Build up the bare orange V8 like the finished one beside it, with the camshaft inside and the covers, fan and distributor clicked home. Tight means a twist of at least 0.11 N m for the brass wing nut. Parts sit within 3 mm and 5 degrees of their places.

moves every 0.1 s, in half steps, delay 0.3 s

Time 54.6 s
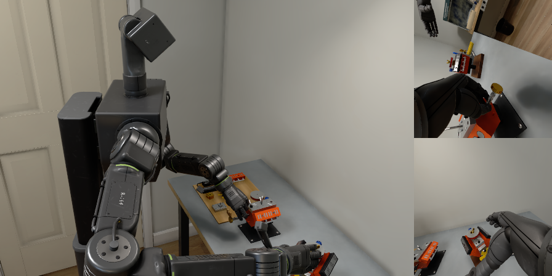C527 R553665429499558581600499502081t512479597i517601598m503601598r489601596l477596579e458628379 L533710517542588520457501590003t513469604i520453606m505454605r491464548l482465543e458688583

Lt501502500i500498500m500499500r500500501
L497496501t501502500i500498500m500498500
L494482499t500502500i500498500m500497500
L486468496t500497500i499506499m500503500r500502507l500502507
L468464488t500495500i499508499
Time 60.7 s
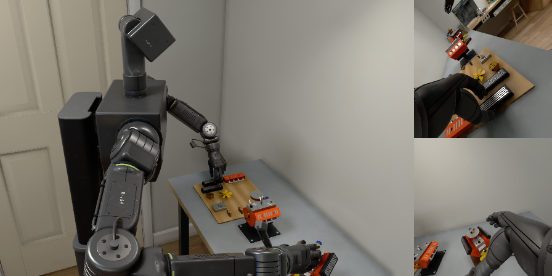C527 R553665429499558581600499502081t512479597i517601598m503601598r489601596l477596579e458628379 L512725600499600500457499590031t513483605i520439605m505438605r492466555l482467550e444640632

Lt500489497i500505499m500505498r500500497l501500498
Lt501489497i500505499m500505498
Lt500494499m500503499l501500498
Lt500493499i500503500m500504500r500500498l501500498
Li499504500r500500498
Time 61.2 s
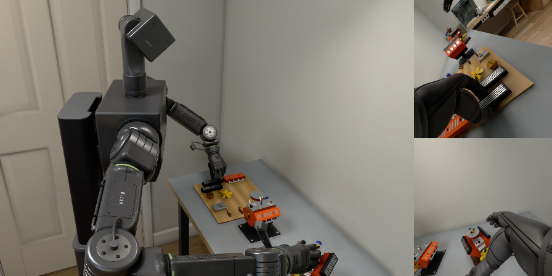C527 R553665429499558581600499502081t512479597i517601598m503601598r489601596l477596579e458628379 L512728600500600500457500590021t513476603i520442605m505442604r492466554l482467549e444643631

Lt501492498m500505499r500500498l500500498
Lt501491498i499505499m500505499r500500498l500500498
Lt501490498i500505499m500506499r500500498l500500498
L497502501503500499500r500500498l500500498
hold
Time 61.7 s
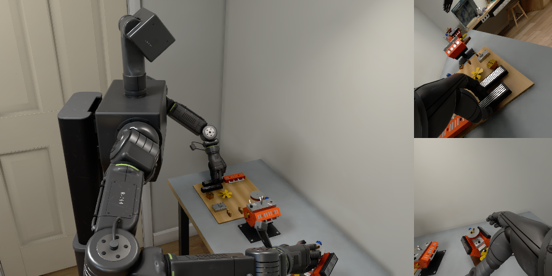C527 R553665429499558581600499502081t512479597i517601598m503601598r489601596l477596579e458628379 L512728600500600500457500590020t513475604i519442605m505443605r492466551l483467547e444643631

L497494501
L497478501t500490497m499505498r499499499l500499499
L497462501
L497452501
L498458499e509452515
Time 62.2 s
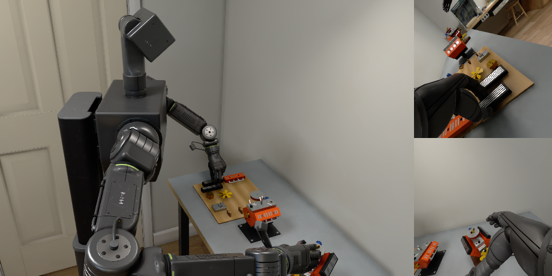C527 R553665429499558581600499502081t512479597i517601598m503601598r489601596l477596579e458628379 L512727600500600501457499590020t513475604i520443605m506443605r492466549l482467544e444643631

L498474499r500499499l500499500e507470510
Le503488503
hold
L498498499
hold
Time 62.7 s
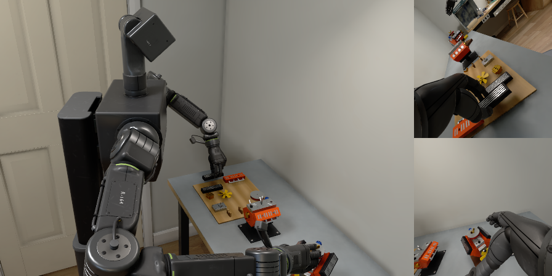C527 R553665429499558581600499502081t512479597i517601598m503601598r489601596l477596579e458628379 L512720600500600501457499590020t513475604i520443605m505443605r491465548l482466543e445634634

L500492496
L502480490
L512468473505502502500
L525458450510502507500
L536452429514502508500
L544450417516500507500
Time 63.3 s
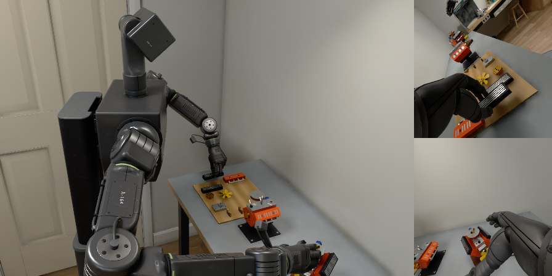C527 R553665429499558581600499502081t512479597i517601598m503601598r489601596l477596579e458628379 L513718599500600501457499590020t513475604i520443605m505443605r491464547l482465543e446632634

L547452409518500508500
L550450406520500509500
L552450407520500509500
L552448407519500506500e597580449
L550450406519502506500e616548451
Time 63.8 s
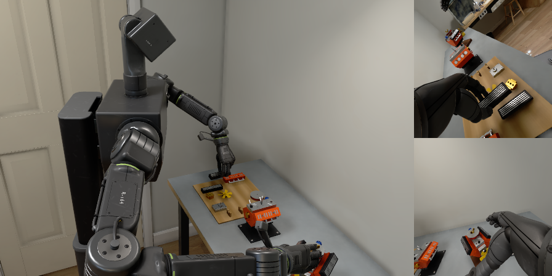C527 R553665429499558581600499502081t512479597i517601598m503601598r489601596l477596579e458628379 L520709585494599512459487590020t513475604i520443605m505443605r491464547l482465543e453637633

L550450406518502508500e632514454
L551450405518502508500e648474457
L551452405518502508500e658438454
L550454406518502508500e654416448
L550456408518500508500e646408434
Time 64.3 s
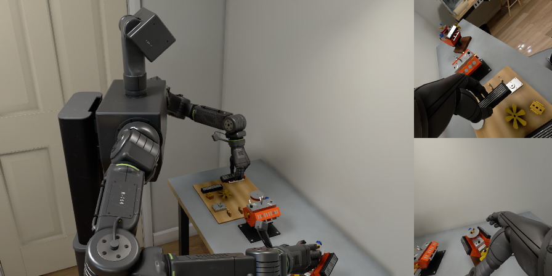C527 R553665429499558581600499502081t512479597i517601598m503601598r489601596l477596579e458628379 L531698564487596527461471587020t513475604i520443605m505443605r491464547l482465543e474653623

L550460408520500509500e633408417
L550464406520500509500e621412401
L551472405520502509500e606418385
L550480402518502508500e593422371
L550494402518502508500e574434362
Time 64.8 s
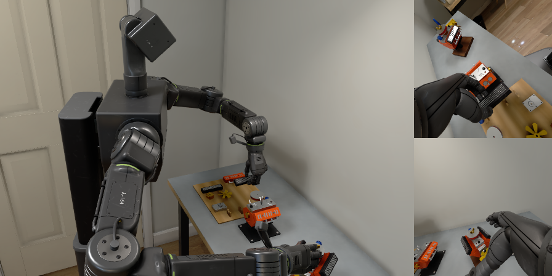C527 R553665429499558581600499502081t512479597i517601598m503601598r489601596l477596579e458628379 L542689544481589541464455582020t513475604i520443605m505443605r491464547l482465543e507638610

Re502500501 L549514404518502508500e563444349
L546536411519502506500e542462346
Re502506501 L541556422519502506500e527490346
L531564441517502506500e512512365
Re503502499 L519562462511502505500e502524398
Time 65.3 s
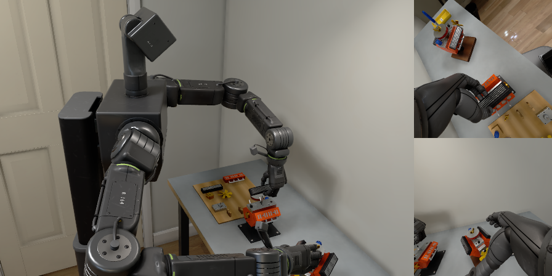C527 R553665429499558581600499502081t512479597i517601598m503601598r489601596l477596579e458627379 L554686522474580554470440574020t513475604i520443605m505443605r491464547l482465543e527621582

L508550486507502503500e496526439
L498538505e495512476
L492526514
L492512512
hold
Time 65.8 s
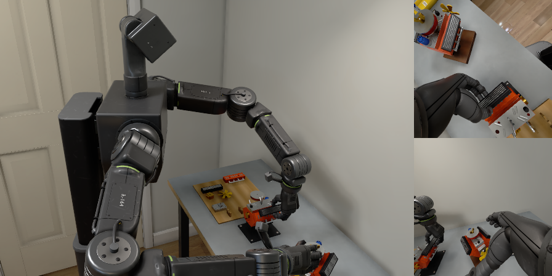C527 R553665429499558581600499502081t512479597i517601598m503601598r489601596l477596579e458628379 L561698510471571564474430566020t513475604i520443605m505443605r491464547l482465543e530622555

hold
hold
hold
L498502504501498498500
L498504505503498499500
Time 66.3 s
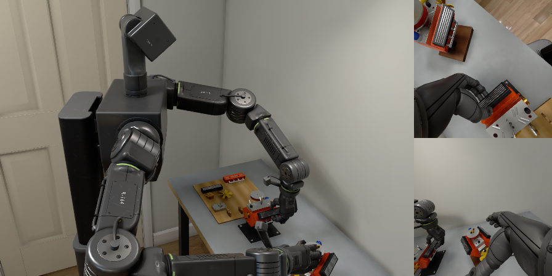C527 R553665429499558581600499502081t512479597i517601598m503601598r489601596l477596579e458627379 L560701512471571565474429566020t513475604i520443605m505443605r491464547l482465543e530623555

L495506506
L494506508
L493506510
L495506511
hold
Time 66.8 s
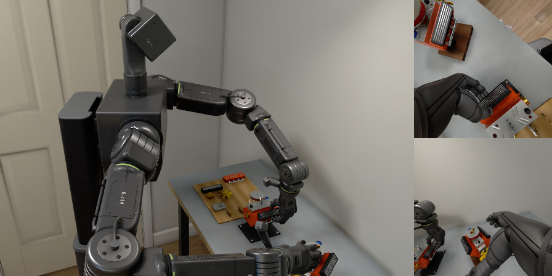C527 R553665429499558581600499502081t512479597i517601598m503601598r489601596l477596579e458627379 L560702512471570565473429565020t513475604i520443605m505443605r491464547l482465543e530623555

L496502505
hold
hold
hold
Lt500495498i499503499m500502499
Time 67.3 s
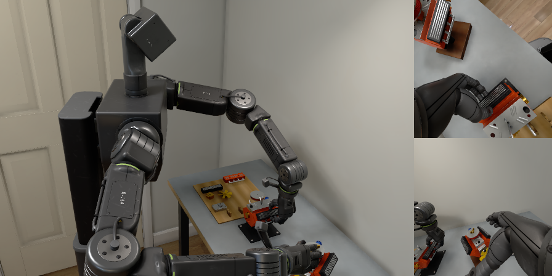C527 R553665429499558581600499502081t512479597i517601598m503601598r489601596l477596579e458627379 L559703514471570565473429565020t513475604i520443605m505443605r491464547l482465543e530624556

Lt500499500i500501500m500501500
Lt500501500i500499500m500499500
L499498502501500498500
Lt500501500i500498500m500498500
L497498501t500502500i500498500m500498500
L499494497t500503500i500497500m500497500
L501490492t500504500i500498500m500498500r500500501l500500501
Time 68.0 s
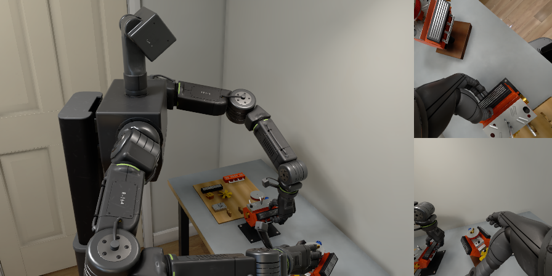C527 R553665429499558581600499502081t512479597i517601598m503601598r489601596l477596579e458627379 L559703514471570565473428564023t513477604i520441605m505442605r491464547l482465543e530624556

L502486490t500504500r500501504l500501503
L502484490t500498500i500503500m500503500r500502508l501502507
L498486495t500496500i500505500m500505500
L494490499i500505500
L490492502t500496500i500505500m500505500l500500501
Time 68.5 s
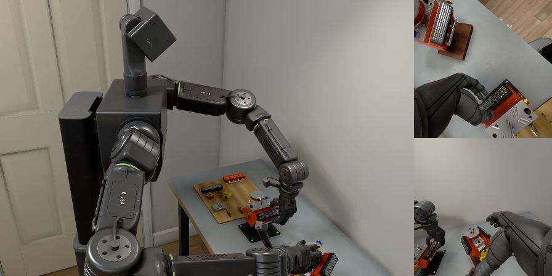C527 R553665429499558581600499502081t512479597i517601598m503601598r489601596l477596579e458627379 L560702512471570566473428564030t513481604i520439605m505439605r491465550l482466545e530623555

L489492504498500499500i500505500m500505500
L489492504t500497500
L489494506t500499500i500501500m500501500
L489494506t500494499i500503499m500503499r500500499l500500499
L489496506t500501500i500501500m501500500r500500501l501500500
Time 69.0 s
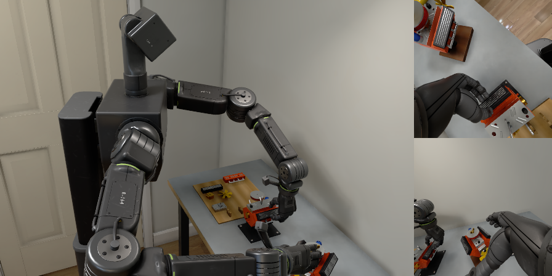C527 R553665429499558581600499502081t512479597i517601598m503601598r489601596l477596579e458627379 L559700512471570565473429565017t513476604i520446605m505446605r491466555l482467550e530622555

L490502509t500497499i500503499m500502499r500500499
L490508513t500501501i500499501m500499501r500500501
L490514517i500499500
L489516519
L490518522
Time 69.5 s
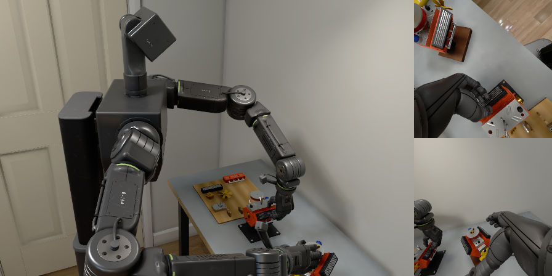C527 R553665429499558581600499502081t512479597i517601598m503601598r489601596l477596579e458627379 L557700513472570565473429565011t513473604i520449605m505449605r492466555l483468550e530621558

L489518524i501496501
Lm501496502
L489516524i501494503
Lm501494503
Li501493504m501493504
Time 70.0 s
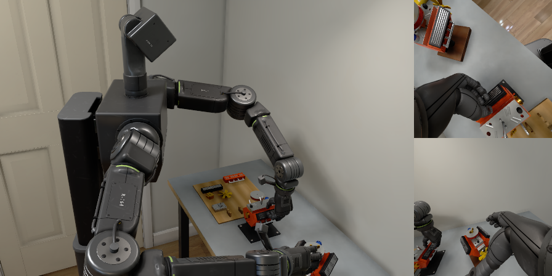C527 R553665428499558582600499502081t512479597i517601598m503601598r489601596l477596579e458627379 L557701513472571564472430566010t513473605i519452603m505451603r492466556l483468550e530621560

Li501492504
L490514522i501491504m501492504
L492510518i501490503m501492503
L495502511i502489503m501491503
L498496504
L502490496502502501500i502490503
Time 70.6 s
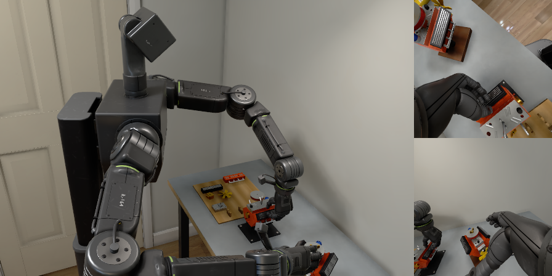C527 R553665428499558582600499502081t512479597i517601598m503601598r489601596l477596579e458627379 L557701513472572564472430566010t513474605i519452605m505450605r492466556l483468550e530621560

L507482484i502491502e500490471
L510470474t500502500i501492500m500495501
L507458470498500499500t500507500i499497498m499496499
L498452479494500499500t500513500i499494498m499493498
L481460509486498498500t500515499i499492498m499491498
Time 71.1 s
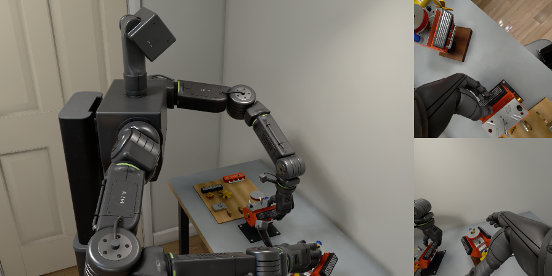C527 R553665430499558581600499502081t512479597i517601598m503601598r489601596l477596579e458627379 L558698512472571565473429565020t513473605i521441608m506442607r492466556l483468550e530621558

L462470540477498497500t500511500
L440482572469496495500
L422488592463496494500i500499500e471474662
L411498602460494495500
L408510603459494495500
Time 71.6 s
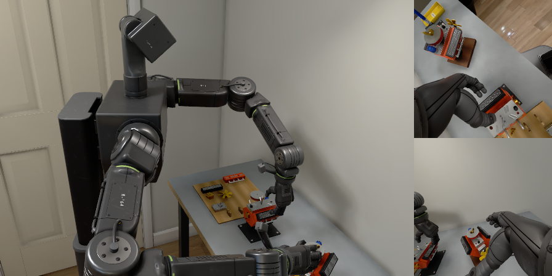C527 R553665429499558582600499502081t512479597i517601598m503601598r489601596l477596579e458628379 L555690512473577558471436571045t513489605i520432605m505432605r492466556l483468550e530615563

L409528602459494495500
L412544599458496497500
L416560596458496497500
L420568591459496495500e381550614
L422576588459496495500e382542594
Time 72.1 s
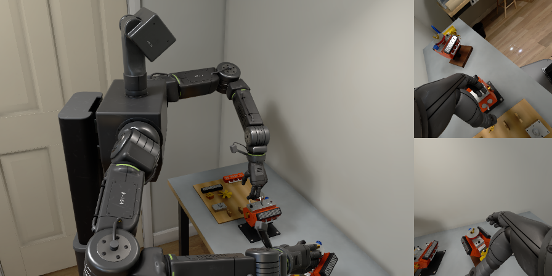C527 R553665429499558582600499502081t512479597i517601598m503601598r489601596l477596579e458628379 L537693532476592531466462586047t513490605i520431605m505431605r492466556l483468550e519613600

L427576581460496495500
L442572566467496496500
L458566549477496497500
L479556528488498497500
L491546511
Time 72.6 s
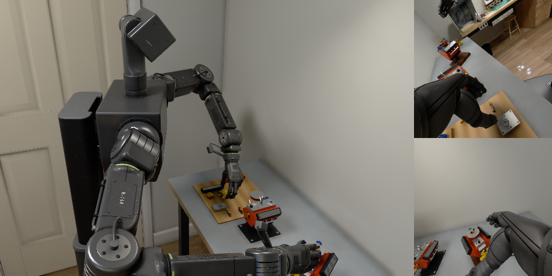C527 R553665429499558581600499502081t512479597i517601598m503601598r489601596l477596579e458628379 L520709550479598500462492592047t513490605i520431605m505431605r492466556l483468550e494623625

L497528503
hold
hold
hold
L497516501
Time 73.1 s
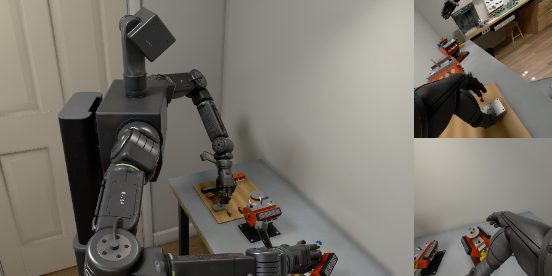C527 R553665429499558581600499502081t512479597i517601598m503601598r489601596l477596579e458628379 L516719555480598492461499592047t513490605i520431605m505431605r492466556l483468550e487629628

L497532501
L497544501
L497542501
L497530501t500494499i500503500m500502500r500500499l500500499
L499516502t500498499r500500499l499500500
Lt500497500i500502500
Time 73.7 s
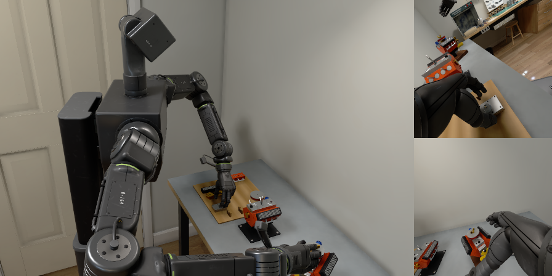C527 R553665429499558581600499502081t512479597i517601598m503601598r489601596l477596579e458628379 L516724555480598492461499592047t513490605i520431605m505431605r492466556l483468550e488632627

L498502499t500493499i499504500m500504499r500500499l500499499
L498502499t500498500i500503500m500504500r500500501l501500500
Lt500496500m500502500r500499500l501500500
Lt500500501i500501500m500501500r500500501
Lt500499500i500501500
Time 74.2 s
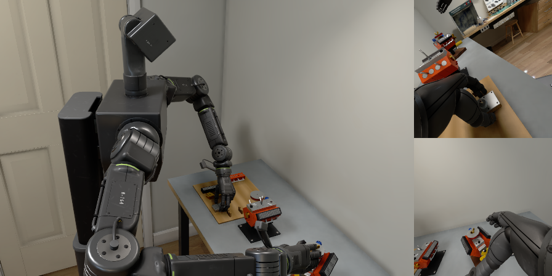C527 R553665429499558581600499502081t512479597i517601598m503601598r489601596l477596579e458628379 L516728555480598492461499592039t513486604i520434605m505433605r492466555l482467550e489634625

Lt500494499i500504500m500503500r500500499l500500499
Lt500497500i500504500m500504500r500500501l500500501
Lt500501500i500499500
L499498502501500498500t500498500i500501500m500501500r500500501
Lt500490498i499503499m500502499r500500498l500500498
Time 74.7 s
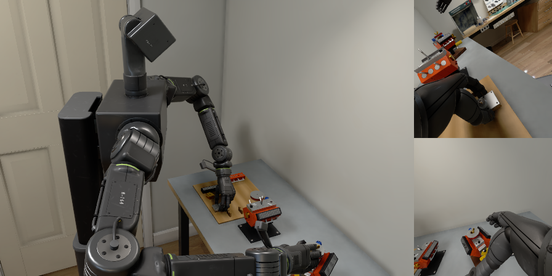C527 R553665429499558581600499502081t512479597i517601598m503601598r489601596l477596579e458628379 L516728555480598493461499592032t513482604i520438605m505437605r492466555l482467549e489634625

L497496501t501484497i499507499m500504499
L497482501i499507499m500506499r500500497l501500498
L498466499t501486497i499508499m500507498r500500498l501499498e496476509
L498454499i499509499m500508498r500500498e492470512
L497454501r500500498l500500498e491472511
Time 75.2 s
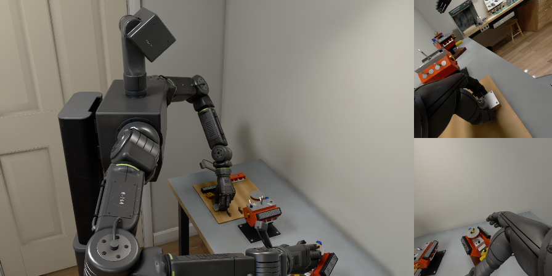C527 R553665429499558581600499502081t512479597i517601598m503601598r489601596l477596579e458628379 L516728555481598493461499592030t513480604i520438605m505438605r492466554l482467549e489634625

L498468499r500500498l500500498
L498484499
Lt501486496i500508498m500507498r500500498l500500498
hold
hold
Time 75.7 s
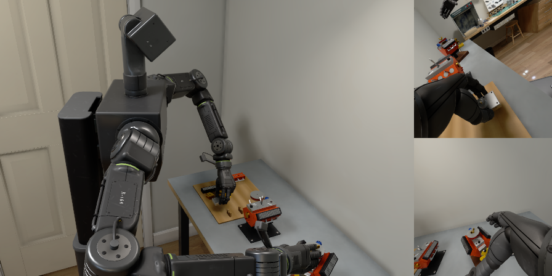C527 R553665429499558581600499502081t512479597i517601598m503601598r489601596l477596579e458628379 L516720555481598493461499592029t513480604i519439606m505438605r492466551l482467546e487629628

L499488497500504496500r500499498l500499499
L500478491503510488500
L503476477506522476500e503500499
L506484463509534465500e512510492
L507490455511542457500r500499499l500499499
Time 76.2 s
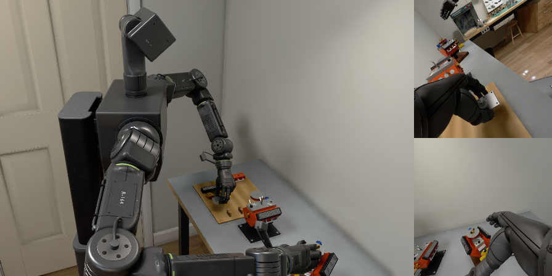C527 R553665429499558581600499502081t512479597i517601598m503601598r489601596l477596579e458628379 L516718555482598493462500593029t513481604i520439605m505439605r492466549l482466544e487628628

L508494453513546451500
L507496450512544448500
L507496450512538444500
L508498449507526440500
L508498447503514434500
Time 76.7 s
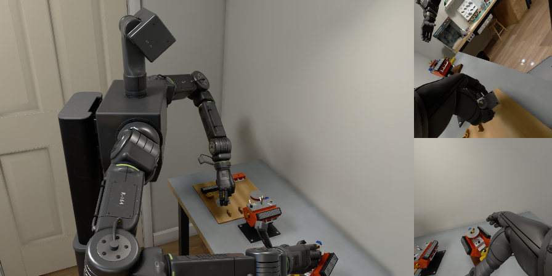C527 R553665429499558581600499502081t512479597i517601598m503601598r489601596l477596579e458628379 L519716546510599502489499599029t513481604i520439605m505439605r492465547l482465543e489630626

L508498447498504431500t502485497r499499499
L510498448497496429500
L510498448499488429500
L511500446501480433500
L511500446504472436500e458608431
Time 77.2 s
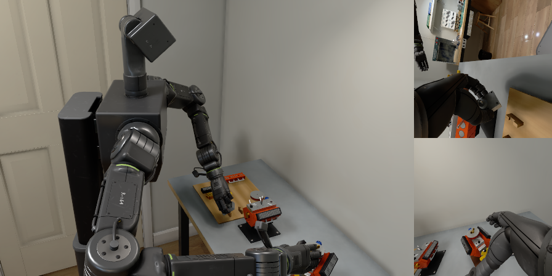C527 R553665429499558581600499502081t512479597i517601598m503601598r489601596l477596579e458628379 L522715535554584503503495600029t513481604i520439605m505439605r492464547l482465543e486644623

L511502446505464439500e464606414
L510502448506460442500
L511502450505458445500
L516500459506464452500
L523500473504470462500
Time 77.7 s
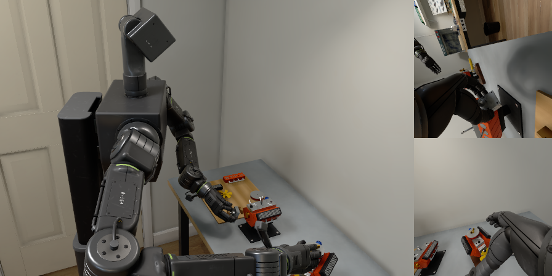C527 R553665429499558581600499502081t512479597i517601598m503601598r489601596l477596579e458628379 L527714523585549518482496598029t513481604i520439605m505439605r491464547l482465543e476667611

L526502490503482477500
L527500503
L518500508
hold
L501500503
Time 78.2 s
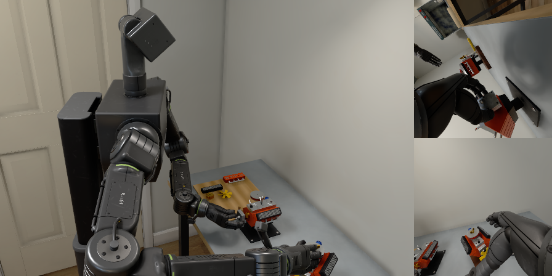C527 R553665429499558581600499502081t512479597i517601598m503601598r489601596l477596579e458628379 L532714517589523539460502592029t513481604i520439605m505439605r491464547l482465543e471682593

hold
hold
L505500504501502498500
L510502507
L513502510
L511502509
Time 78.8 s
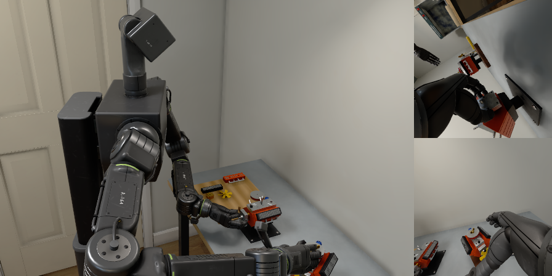C527 R553665429499558581600499502081t512479597i517601598m503601598r489601596l477596579e458628379 L534714518589522539459501591029t513481604i520439605m505439605r491464547l482465543e472682593

L508500506
hold
hold
hold
Lt502489498i499506499m499505499
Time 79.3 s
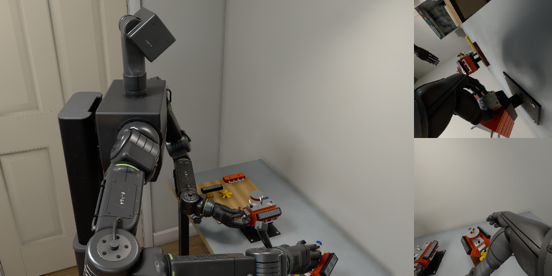C527 R553665429499558581600499502081t512479597i517601598m503601598r489601596l477596579e458628379 L536714519590521539460501592029t513481604i520439605m505439605r491464547l482465543e473681593

Lt501496500i500502500m500502500
L499500502501500498500t500501500i500499500m500499500
hold
Li500499500m500499500
L497498501t500501500i500498500m500498500
L492498499t500505500i500495500m500495500
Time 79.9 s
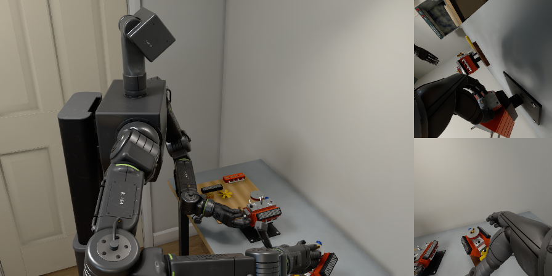C527 R553665429499558581600499502081t512479597i517601598m503601598r489601596l477596579e458628379 L537714519590521539460501592031t514482605i520438606m505438605r491464547l482465543e474681593

L486498496t499509500i500493500m500493500r500500501l500500502
L482500496t499507500i500495500m500496500r500502505l500502504
L482500496t499495500i500504500m500504500r500502509l501502507
L486500498501500498500t500486500i500512500m500511500
L492498499503500493500i500512500m500512500
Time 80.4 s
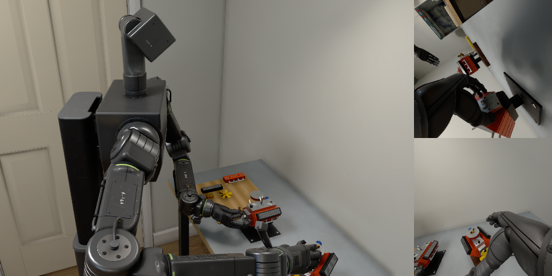C527 R553665429499558581600499502081t512479597i517601598m503601598r489601596l477596579e458628379 L535714518590520539460501592044t513488605i520432605m505432605r491464547l481465544e473681593

L496498500504500491500t500497499i499502499m500502499e507502494
L497498501503500488500t501493498i499504499m500504499r500500499l500500499
L499498502503500488500t500498500i500504500m500504500r501500500l500501500
L499500502505500489500t500497499i500504500m500503500
L499500502505500489500t500495498i500504499m500503499r500500498l500500499
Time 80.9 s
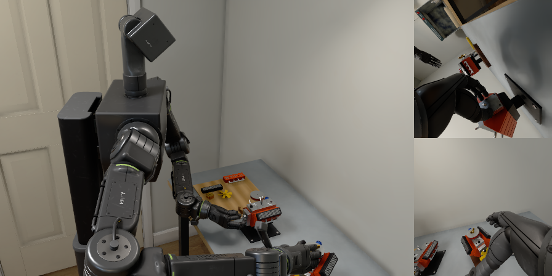C527 R553665429499558581600499502081t512479597i517601598m503601598r489601596l477596579e458628379 L533714518591516539460501592024t513478604i520441605m505441605r491466556l482467550e472682592

L497498501505500489500t500501500i499500500m500500501r499500500l501500500e488506492
L497498501505500489500t500498500i500501500m500502500
L497498501505500489500t500495499i500503499m500503499r500500499l500499499e482508492
L499498502505500489500t500502501i500499500m500501500r500500501l500500501
L501500503504498491500t500499500i500501500m500502500r501500500l500499500
